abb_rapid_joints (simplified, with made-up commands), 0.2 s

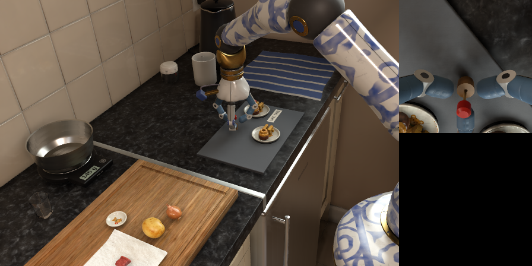R joints 24 42 -27 84 21 59 37, 455 -355 24, 0 1 -100, -6 -100 -1, 25, tips 0 -21 133, 18 10 133, -18 10 133. Torso joints 533. Base. Camera 361 619 659, 16 -81 -56, -99 -14 -9
MoveAbsJ [24.4,41.9,-27.1,83.9,21.0,59.5,36.9], v10, fine, tool0;
g_MoveTo 25.4;
Set_thumb [0.0,-21.0,132.8];
Set_index [17.7,10.2,132.6];
Set_middle [-17.8,10.3,132.6];
Set_torso [533.0];
Set_base [0.0,0.0,0.0];

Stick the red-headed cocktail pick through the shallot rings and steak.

g_MoveTo 19.2;
Set_thumb [0.0,-15.0,132.8];
Set_index [13.7,8.2,132.6];
Set_middle [-13.8,7.3,132.6];
